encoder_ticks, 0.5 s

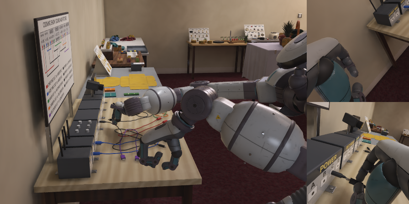R joints 110 45 -78 79 -163 100 -59, 948 -495 57, 41 -33 -85, 0 -93 36, 0, tips 25 43 133, 27 68 136, 9 56 78. L joints 120 66 -63 99 84 -75 11, 783 381 232, 0 0 -100, -93 37 0, 6, tips 24 -39 133, 26 -77 135, 9 -54 93. Torso joints 290. Base. Camera 871 1211 702, -8 -95 -30, -100 9 0
3303,2562,1166,2947,195,3183,1379,0,25,43,133,27,68,136,9,56,78,3414,2801,1328,3179,3008,1192,2170,6,24,-39,133,26,-77,135,9,-54,93,290,0,0,2048

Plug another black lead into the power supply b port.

3303,2562,1166,2948,195,3183,1378,0,26,51,129,29,60,131,9,56,78,3414,2801,1328,3179,3008,1192,2170,6,24,-39,133,26,-77,135,9,-54,93,290,0,0,2048
